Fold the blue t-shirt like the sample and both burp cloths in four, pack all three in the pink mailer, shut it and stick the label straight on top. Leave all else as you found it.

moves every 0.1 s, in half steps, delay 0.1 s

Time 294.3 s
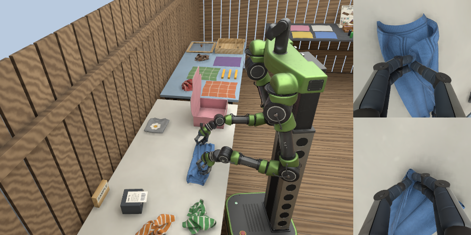C535 R520829630467594508589528537003t500489645i512509646m488510646e640776627 L518826558464593509424465554000t500506642i512492645m488492645e630779507

R508498498497500486500t500493500i500506501m500505500 L508498498497500486500t500512504i500492502m500492502
R508498498497500486500t500493500i500506500m500506500 L508498498497500486500t500513503i500491501m500491501
R508498498495500485500i500504500m500505500 L508498498495500485500t500506501i500495501m500495501
R508498498495500485500t500496500i500505500m500506500 L508498498495500485500t500505500i500495500m500494500
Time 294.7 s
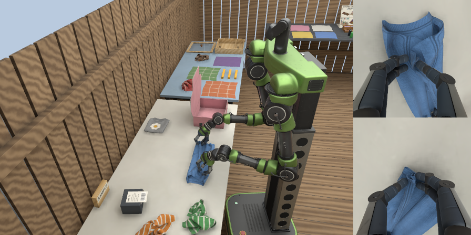C535 R521829629475597506591521536019t500481645i512517646m488517646e637777626 L519826558472596507421472555019t500519646i512483647m488483647e628780508

R508498498497500486500t500496500i500505500m500505500 L509498496497500486500i500496500
R509498496497500486500t500496500i500505500m500504500 L511498497497500486500t500504500i500495500m500495500
R511496497498500487500t500496500i500504500m500504500 L514498497497500486500
R514496497497500489500 L515496498497500489500t500503500i500497500m500497500
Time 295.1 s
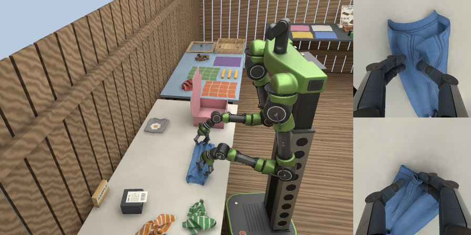C535 R523829629483598504592515536029t500476645i512522646m488522646e635778626 L521826557479598505419480555028t500523646i512478647m488478647e625780510

R516494496497500489500t500497500i500503500m500503500 L516494496497500489500t500503500i500497500m500497500
R516494496497500489500 L518494494498500492500
R515492495498500492500 L518492494498500492500
R511488497499500495500 L514490497
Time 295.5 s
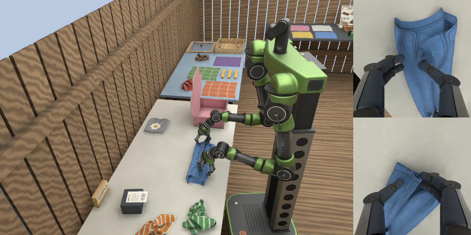C535 R525828628489599503593510536034t500474645i512525646m488525646e634778626 L524825557485599504418485556033t500526646i512475647m488475647e625780510

R507482497t500498500i500502500m500502500 L508484498t500502500i500498500m500498500
R505472499 L504474498
R503460499 L501462498
R503450499 L499450497
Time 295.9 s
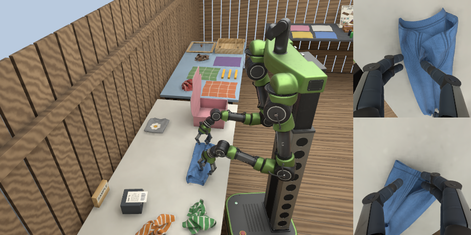C535 R526824628490599503593509536037t500472645i512526647m488526646e634778626 L525821556486599504418486556037t500528646i512474647m488474647e625780510

R503442499 L499444497
R504442500 L500444496
R505448499 L502450497
R503464499 L501466498
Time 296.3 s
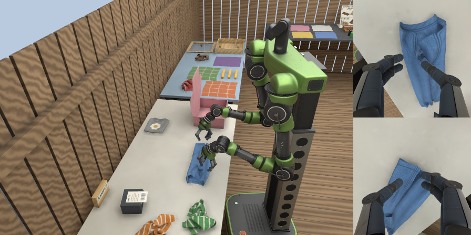C535 R526815628489599503593509536038t500472645i512527647m488527646e633779627 L524812556486599504418486556037t500528646i512474647m488473647e624781511

hold
hold
hold
hold
R494496482501496498500 L501500498500504500500
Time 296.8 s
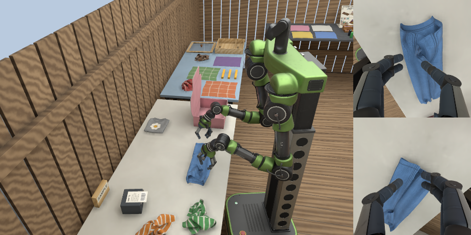C535 R526813628490599503593509536038t500472645i512527647m488527646e632779627 L524810556486599504418486556037t500528646i512474647m488473647e623781511

R484492460501492498500 L500500493497510501500
R471488433502486497500 L497500489497516501500
R461486411502482497500 L498500485496520502500
R455486398503478495500 L497500482498524503500
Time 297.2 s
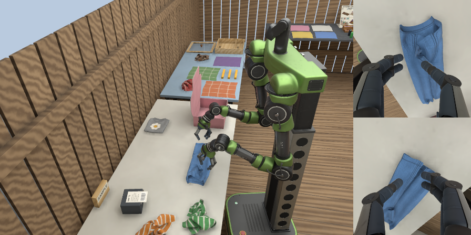C535 R523811621491600503591507540038t500472645i512527647m488527646e626780630 L524810555486599503422487561037t500528646i512474647m488473647e623781512

R453486392503476495500i500499500 L497500482498526503500
R454488390503476495500i500500501 L497500482498526503500
R456490391502476497500i500500501 L497502482496526502500
R459494391502476497500i500501500 L497502482496526502500
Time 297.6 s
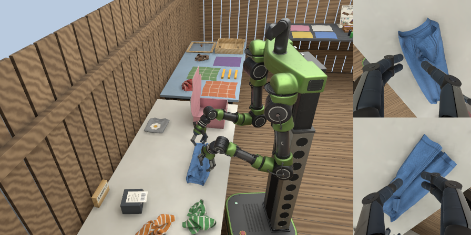C535 R516810603493600505585503552038t500472645i512527647m488527646e612782630 L523810552485599504431487571037t500528646i512474647m488473647e624781513

R459496393502476497500i500500499 L497502482496526502500
R460496392503476495500 L497502482498526503500
R462498393503476495500 L497502482498526503500
R462500393501476494500 L496504479496528502500
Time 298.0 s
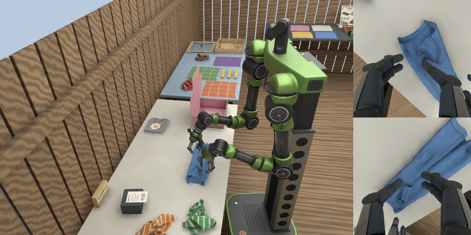C535 R509809585495600506577500564038t500472645i512527646m488527646e598782625 L523811548484599504443487581037t500528646i512474647m488473647e623781515

R464504394501478494500 L496508479495532501500
R464514394502478492500 L495516481495538501500
R466524395502478492500 L495522481493540500500
R467536396502478492500 L495528481493542500500
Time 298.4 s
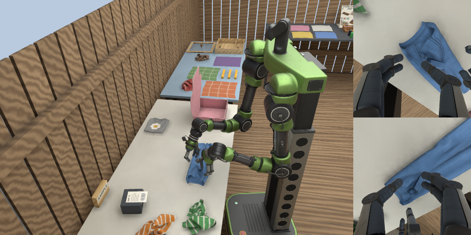C535 R503811568498600508568495573038t500472645i512527646m488527646e586779616 L522813545484599505460489591037t500528646i512474647m488473647e620782516

R470544400502478492500 L495532481493542500500
R475542414501480494500 L496532484493536500500
R479534434501484494500 L496524488495528501500
R489520460 L499516495497518501500
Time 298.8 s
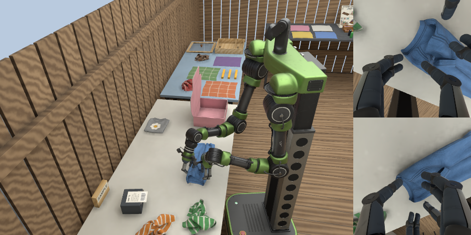C535 R498818552502599510558491581038t500472645i512527646m488527646e576775608 L521818542485599504481493598037t500528646i512474647m488473647e617782518

hold
R500502496
R503500499499500502500
L502498501
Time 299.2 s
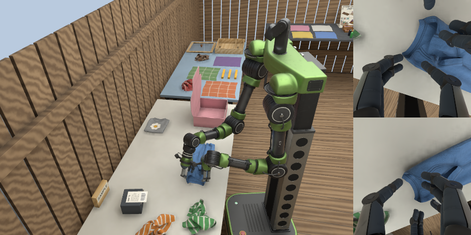C535 R497820548503599510556490582038t500472645i512527646m488527646e575774606 L520820541485599504487494599037t500528646i512474647m488473647e616782518

hold
R502502501 L502502501
R502510504 L502512501
R502522504 L499524502
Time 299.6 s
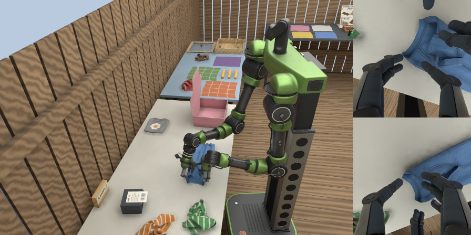C535 R497820548503599510556490582038t500472645i512527646m488527646e575774606 L520820541485599504487494599037t500528646i512474647m488473647e616782518

R504534505 L499534502
R504542505 L499542502
R504546505 L502546501
R502544504 L502542501
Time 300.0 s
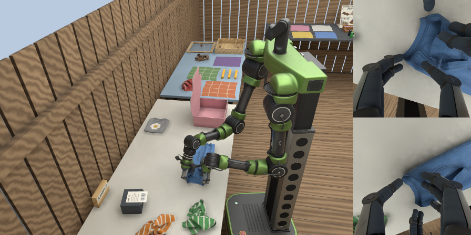C535 R497826548503599510556490582038t500472645i512527646m488527646e576775607 L520826541485599504487494599037t500528646i512474647m488473647e617782518

R502536501 L502534501
R502526501 L502522501
L502514501
hold
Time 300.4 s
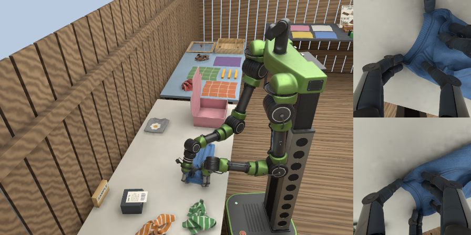C535 R497831548502599510556491582037t500473645i512527646m488527646e576775607 L520831541484599504487494599037t500528646i512474647m488474646e617782518

Rt500499501
hold
Lm500499502
Ri500499501
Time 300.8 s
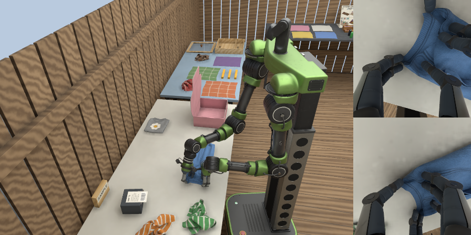C535 R497831548502600509556491582037t500473645i512527646m488527646e576775607 L520831541485599504487494599037t500528646i512474647m488474645e616782518

Rt500498502 Lt500500499
Rt500497502
Lm500499503
Rt500500501i500498499 Li500501500m500498502
R504510505t500506498i500494498m500496499 L502508504t500492498i500507498m500504500
R506510506t500512496i500490497m500491498 L501508505t500484495i500514496m500511497
R506510509t500519493i500485496m500485496 Lt500476491i500519493m500518495
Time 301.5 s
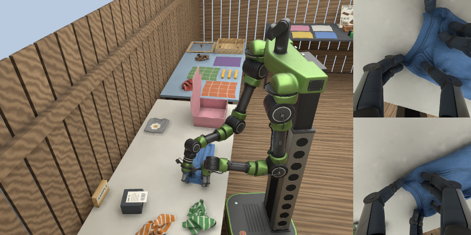C535 R497831548502600509556491582028t500478644i512522645m488524646e576775607 L520831541485599503487495599026t500521643i512480645m488476645e616782518

R506506509t500521492i500482495m500483495 L502506508t500480492i500517494m500518495
R505502508t500516494i500485496m500486496 Lt500486495i500512497m500513497
R506500506i500489497m500490498 L503500507t500494499m500507499
Rt500505500i500492499m500495500 L501498505500500500500t500499502i500503501m500503501
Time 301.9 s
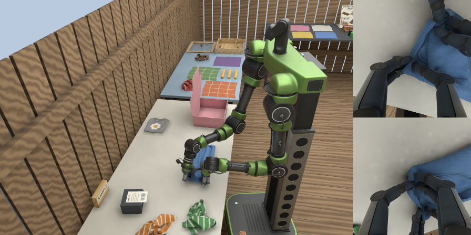C535 R498832549503599510556490582000t500494639i512511643m488510642e577776608 L520832543485599504487494599000t500507639i512492642m488489642e617782517

R506502506t500503500i500494499m500497500 L501500505t500504504i500499502m500499502
R506502506t500503500m500497500 L501500505t500503503
R505502508t500504499i500493498 L500502507t500499501i500503500m500502500
R505502508t500504499 L500502507t500495499i500504499m500504500
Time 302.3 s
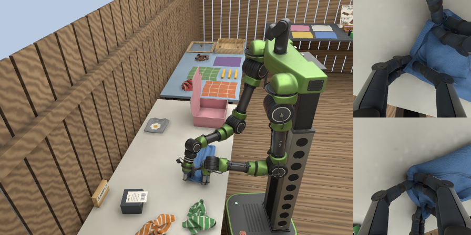C535 R498831550502599510556490582000t500494641i512510644m488509643e577776608 L520831543485599504487494599002t500509642i512491644m488489644e616782517

R505502508t500509497i500490497m500493498 L500502507t500492496i500508497m500508498
R506504509t500513494i500487495m500490496 Lt500487494i500511496m500511497
Rt500514493i500486494m500489496 L501502505t500485492i500513494m500513495
R506504509t500515493i500485494 L500502507i500513494m500513495
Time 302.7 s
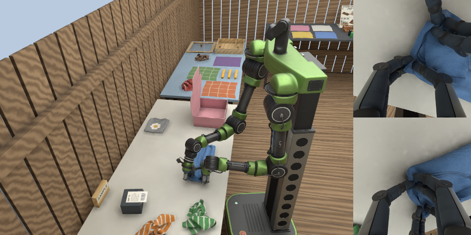C535 R498831550502599510556490582000t500494641i512510644m488507643e578776609 L520831544485599504487494599000t500506641i512493644m488491644e616782517

Rm500489496 L500502507t500485492i500514494
R506504509m500489495 L500502507m500513495
Rt500515492i500484493
R506504506t500516492m500488495 L501502505
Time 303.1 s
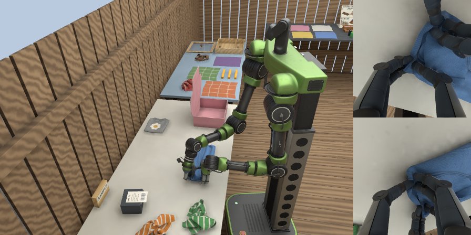C535 R499831551502599510556490582000t500494641i512509645m488507644e578776609 L519831545485599504487494599000t500506641i512493644m488492644e616782517

hold
hold
hold
R503492507498500499500t500516491m500488494 L502490504499500502500
R503478511496500500500 L505476508498500503500
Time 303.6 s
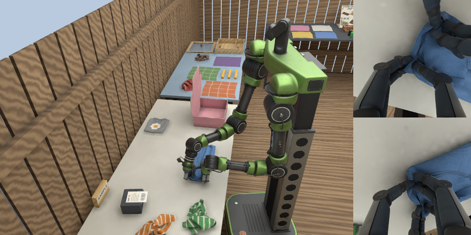C535 R499831551503599510556490582000t500495642i512510645m488507644e579776609 L519831545485599504487494599000t500507641i512493644m488492644e616782517

R503458518492500502500 L508456514499500506500
R504442524488500504500 L508442521498500508500t500486494i500512495m500511495
R507434527488500504500 L512436526497500510500t500492497i500508497m500506497
R507434530486500503500 L512436531497500510500t500497499i500504499m500503499
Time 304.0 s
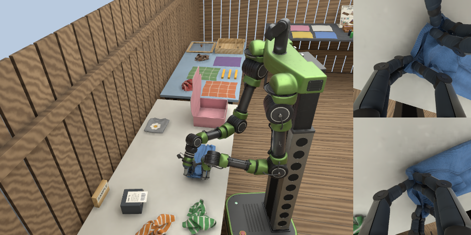C535 R499823554501600504556496583000t500495641i512509645m488507644e581778613 L520823548481598502487495599000t500506642i512493645m488492644e618782516

R508438533486500503500 L513438533497498510500t500496499
R510442537488500504500 L512442538495498509500i500505498m500504499
R512444542487500506500 L513444543494498510500
R514444546487500506500 L515444549492500509500i500506498
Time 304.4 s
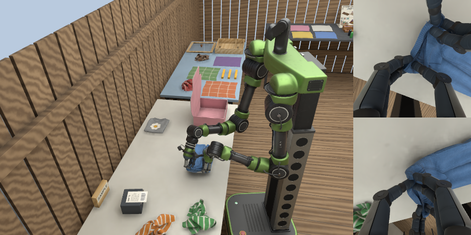C535 R501813560499600497556504583000t500495642i512509645m488507644e585779617 L522814554476597499486497599000t500507642i512493645m488491645e618782515

R516446552489500507500 L517446553492500509500t500495498m500505498
R518450555489500507500 L517450557492500509500
R519460558489500507500 L518460560492500509500
R518468563487500506500 L519466561492498509500
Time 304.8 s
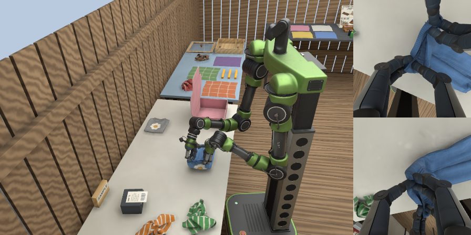C535 R502806567495599490556511582000t500495642i512509645m488507644e589781620 L524806561471596495486501599000t500507643i512493645m488491645e617782514

R518476563487500506500 L520476564492498509500
R519482565488500504500 L519482565491498506500
R521488566490500505500 L520486568490498505500
R521490569490500505500 L520490571490500505500
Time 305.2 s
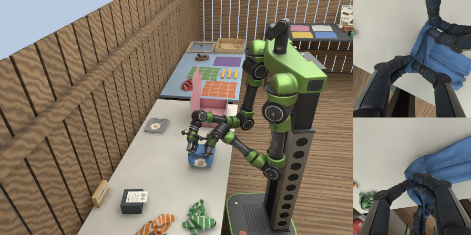C535 R505802579492598482555520581000t500495642i512509645m488507644e597782626 L527802573467594489485506599000t500507643i512493645m488491645e611782514

R520492571490500505500 L522492572490500505500
R520494571488500504500 L523494570488498504500
R520500568488500504500 L521498569488498504500
R519504565485500505500 L521504566486498503500
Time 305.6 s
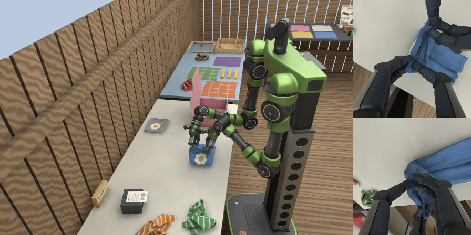C535 R508801589489596476555526580000t500495642i512509645m488507644e603783628 L529801583465592483484512598000t500507643i512493645m488491645e607783518

R520514564486500503500 L519514565486498503500
R520522564486500503500 L518522563486498503500
R519532561488500504500 L518530563487498502500
R517538557488500504500 L518536560487498502500
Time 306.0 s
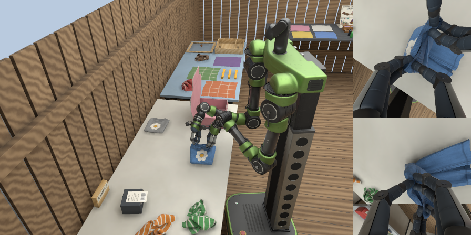C535 R511804601487594467554534577000t500495642i512509645m488507644e610782628 L532804595463589474482521596000t500507643i512493645m488491645e601782526

R515536549489500503500 L516536552489498503500
R512530538492500502500 L514530539492498502500
R507520523 L510520522
hold
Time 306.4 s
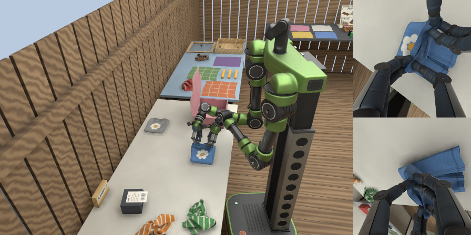C535 R513809608485591462553540575000t500495642i512509645m488507644e613782627 L534809603463587468481526595000t500507642i512493645m488491645e599781532

R503502502
hold
hold
hold
hold
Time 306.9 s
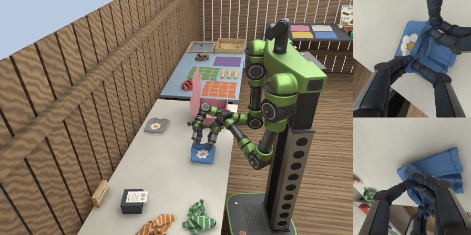C535 R513810609485591462554539575000t500495642i512509645m488507644e614782627 L534810603463587468481526595000t500507642i512493645m488491645e599781532

hold
hold
R502498497 L502498497
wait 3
R503504507497500501500 L504504505497500501500
R506510513496500502500 L506510513
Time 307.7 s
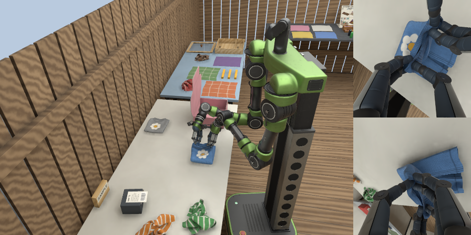C535 R513810609485591462553540575000t500495642i512509645m488507644e614782627 L534810603463587468481526595000t500507642i512493645m488491645e599781532

R507520523493500503500 L509518524493500500500
R510526530493500503500 L511526532493498500500
R511532532492498502500 L511530535490498501500
R513534533492498502500 L511534535493498500500
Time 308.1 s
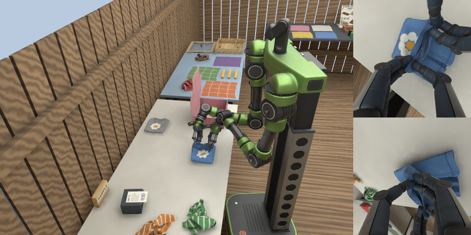C535 R514814613484590458553543573000t500495642i512509645m488507644e615782626 L536814608463586464480530593000t500507642i512493645m488491645e597780536

R511536532492500502500 L511536532493498500500
R510538530492500502500 L510538530493498500500
R509540527492500502500 L510540530490498501500
R509540524491500504500 L509540527490498501500
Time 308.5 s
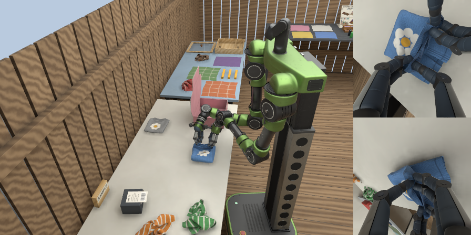C535 R515819618484587454552547571000t500495642i512509645m488507644e614782626 L537819612463584460479534592000t500507642i512493645m488491645e596779540

R506536520492500502500 L508536521493500500500
R505528515493500503500 L505528515495500501500
R505516508 L505516508497500501500
hold
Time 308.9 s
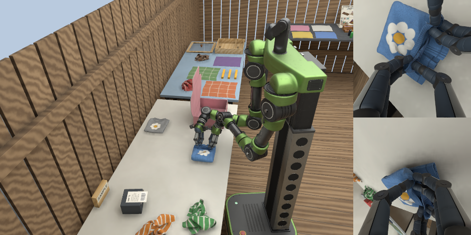C535 R516825621482585450551552569000t500495642i512509645m488507644e613782625 L538825616463582456478539590000t500507643i512493645m488491645e595778545

L503502499
hold
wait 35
R502500501504500498500 L502500501504500498500
R502500504508500498500 L502500504508500498500
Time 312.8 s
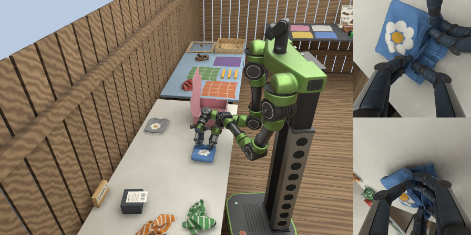C535 R516826622482585450551551569000t500495642i512509645m488507644e613782625 L538826617463582456479539590000t500507643i512493645m488491645e595778546

R503500507511500497500 L504502505511502497500
R503500507511500497500t500514493i500486494m500490496 L504502505511502497500
R503500507514500497500t500510496i500489496m500493497 L503500507512502496500t500497499i500504498m500503499
R503498507514500497500t500508497i500490497m500494498 L503498507512500496500t500504502i500497501m500498501
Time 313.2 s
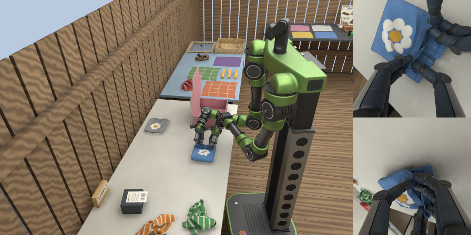C535 R516826623484588456552546572000t500495642i512509645m488507644e614782625 L538826618465585461480534592000t500507643i512493645m488491645e595778544

R503498507514500497500t500504499i500494498m500497499 L503498507512500496500t500508503i500493501m500495501
R504498505511500497500t500495502i500501500m500504501 L503498507512502496500t500510502i500491501m500493501
R504498505511500497500t500488503i500507501m500509502 L503498507512502496500t500509501i500490501m500492501
R505498508511500497500t500489503i500506501m500508502 L504498505512502496500t500505501i500492501m500495501
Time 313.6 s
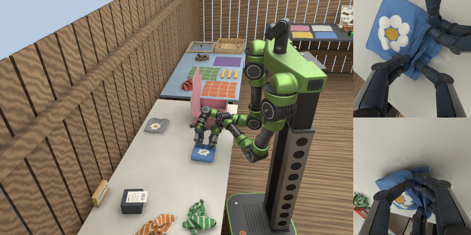C535 R517826625485591462553540575003t500490644i512511646m488511645e614782625 L539826619467588467482528594014t500516645i512485646m488485646e595779542

R505496508514500497500t500487502i500510501m500510502 L506498506512502496500t500505500i500490500m500495500
R505496508514502497500t500495501i500505500m500504501 L505498508512502496500t500504500i500491500m500496500
R503496507514502497500t500494500i500507500m500506500 L505498508512500496500t500505500i500492500m500496500
R503498507511500497500t500497500i500503500 L502496508512500496500t500504500i500494500m500496500
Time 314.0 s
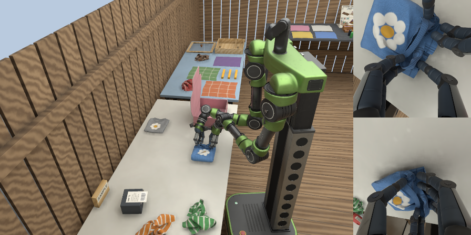C535 R517826626487594468554534577021t500480646i512519647m488518647e614782625 L539826621468591473483523596026t500521645i512476647m488480647e596779541

R504498509511500497500t500496500i500504500m500505500 L504496509512500496500
R504496512511500497500t500497500i500503500 L504496512512502496500t500502500i500501500m500497500
R506496513511500497500 L506496513510502495500i500503500
R506494513511500497500t500498500i500503500m500502500 L506496513509502496500t500502500m500498500
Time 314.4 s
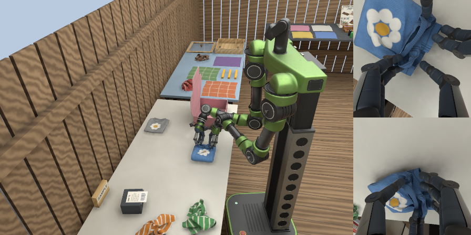C535 R518826628488596475555527579030t500476646i512523647m488523647e614782625 L540826623471594480484516597033t500525645i512473647m488476647e596779540

R506496513511500497500i500502500m500502500 L506496513509500496500
R506492513511500497500 L506494513509500496500
R505478510510502499500 L505480508511498497500
R504460505510506499500 L502460504511498497500
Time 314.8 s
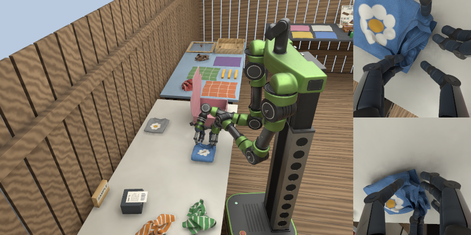C535 R518824631490598481555522581033t500474646i512525647m488525647e614782625 L540825626473595485484511598034t500526646i512475647m488475647e596779540

R505440503512510500500 L502440497514494497500
R505428503513512501500 L500428493515490498500
R505432508512516503500 L496430484518484497500
R504442509509520505500 L492436474517480499500
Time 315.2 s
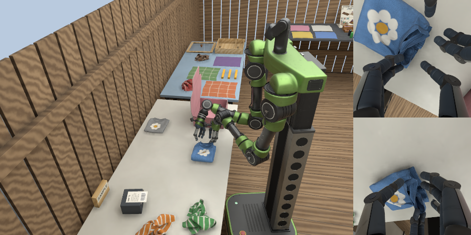C535 R519814632488599488560517578034t500474646i512525647m488525647e616782625 L540814625475597492480503598034t500526646i512475647m488475647e596780538

R503454511506522506500 L487446457515478498500
R504460512506522506500 L481452442515476498500
R503466514506522506500 L473458425515476498500
R502470515506522506500 L468464410515476498500
